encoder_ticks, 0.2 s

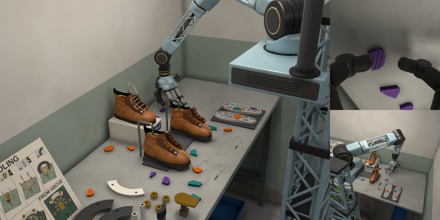R joints 39 79 33 85 -60 39 -143, 718 -204 31, -6 2 -100, -97 24 6, 39, tips 0 -32 158, 30 123 159, 0 30 161, -30 122 159. Torso joints 794. Camera -323 1329 945, 51 -74 -45, -83 -55 -3
2497,2952,2418,3011,1362,2488,419,39,0,-32,158,30,123,159,0,30,161,-30,122,159,794

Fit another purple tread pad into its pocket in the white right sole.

2482,2967,2421,2985,1354,2494,388,39,0,-32,158,30,125,156,0,30,160,-30,126,156,794
